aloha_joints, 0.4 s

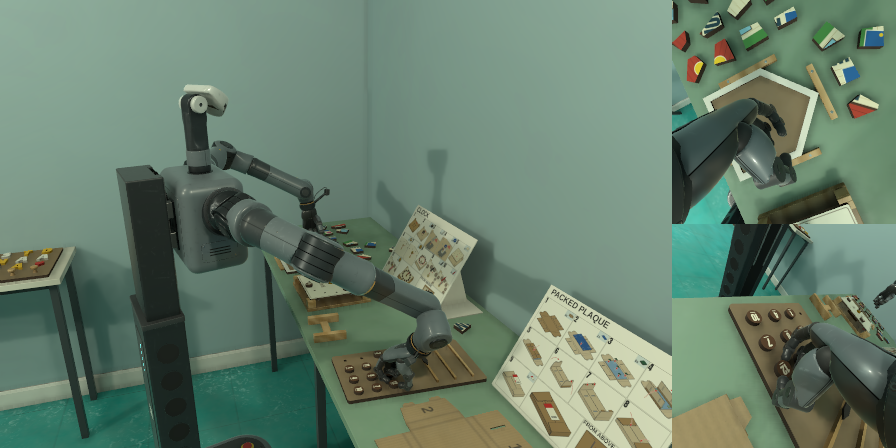R joints 28 86 -60 83 131 -70 -121, 375 -477 11, 1 -1 -100, -26 96 -1, 12, tips 17 27 108, 26 66 109, 6 44 75, -13 40 66. L joints 72 77 -94 90 102 -53 111, 601 355 108, 8 -70 -71, -8 -71 70, 14, tips 17 -25 107, 26 -68 109, 6 -44 74, -13 -40 67. Torso joints 705. Base. Camera -291 -1381 830, 46 83 -32, 87 -49 -2
[1.248, 1.347, -1.638, 1.564, 1.788, -0.924, 1.941, 0.15, 0.017, -0.025, 0.107, 0.026, -0.068, 0.109, 0.006, -0.044, 0.074, -0.013, -0.040, 0.067, 0.481, 1.507, -1.050, 1.451, 2.285, -1.222, -2.116, 0.12, 0.017, 0.027, 0.108, 0.026, 0.066, 0.109, 0.006, 0.044, 0.075, -0.013, 0.040, 0.066, 0.705, 0.000, 0.000, 0.000]

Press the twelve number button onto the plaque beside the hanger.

[1.248, 1.347, -1.639, 1.565, 1.788, -0.923, 1.941, 0.15, 0.017, -0.025, 0.107, 0.026, -0.067, 0.109, 0.006, -0.044, 0.074, -0.013, -0.040, 0.067, 0.481, 1.540, -1.038, 1.483, 2.297, -1.230, -2.103, 0.00, 0.018, 0.032, 0.105, 0.026, 0.059, 0.106, 0.006, 0.044, 0.070, -0.013, 0.040, 0.062, 0.705, 0.000, 0.000, 0.000]
